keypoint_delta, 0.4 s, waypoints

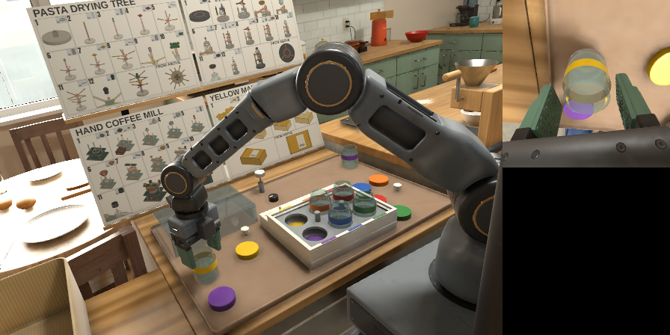R -175 472 644, -1 100 0, 67 1 74, 64. Base. Camera 552, -5 41 91, 99 13 0

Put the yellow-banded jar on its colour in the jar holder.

R500500500514500515487500485 B500500500
